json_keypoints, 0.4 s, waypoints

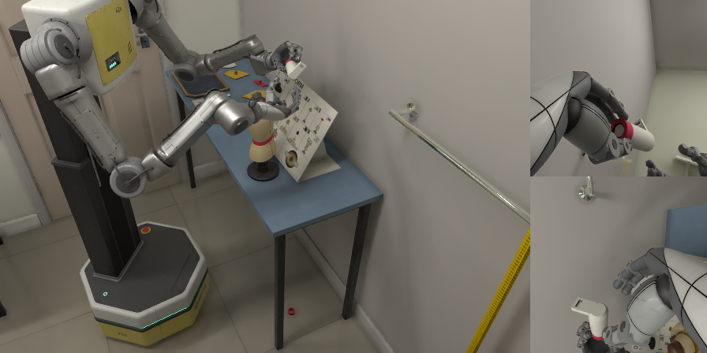R 649 54 1223, 6 96 29, 73 16 -66, 58, tips 13 14 134, 26 88 136, 7 88 135, -11 43 71. L 630 184 1238, 42 -91 0, -58 -27 -76, 27, tips 15 -29 134, 26 -69 135, 7 -73 135, -11 -47 60. Base. Camera 920 -1170 1916, -21 74 -64, 97 26 -1
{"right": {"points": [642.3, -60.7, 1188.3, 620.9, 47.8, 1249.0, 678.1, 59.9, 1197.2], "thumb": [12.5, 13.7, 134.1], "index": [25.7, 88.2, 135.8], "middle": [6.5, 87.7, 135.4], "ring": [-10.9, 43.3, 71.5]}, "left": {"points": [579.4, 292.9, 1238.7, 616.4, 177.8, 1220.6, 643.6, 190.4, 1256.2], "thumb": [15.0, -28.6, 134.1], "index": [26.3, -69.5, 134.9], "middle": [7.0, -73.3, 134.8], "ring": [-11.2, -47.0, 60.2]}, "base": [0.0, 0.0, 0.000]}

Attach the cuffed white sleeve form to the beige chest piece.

{"right": {"points": [641.3, -60.8, 1189.4, 619.3, 47.7, 1250.5, 677.6, 60.0, 1197.8], "thumb": [12.4, 13.6, 134.1], "index": [25.8, 88.1, 135.8], "middle": [6.6, 88.1, 135.4], "ring": [-10.9, 43.3, 70.8]}, "left": {"points": [579.0, 292.7, 1240.8, 620.8, 179.8, 1228.3, 639.2, 188.4, 1252.4], "thumb": [17.0, -49.8, 128.0], "index": [24.0, -60.2, 132.3], "middle": [6.6, -61.6, 130.4], "ring": [-11.2, -47.1, 60.2]}, "base": [0.1, 0.1, -0.001]}
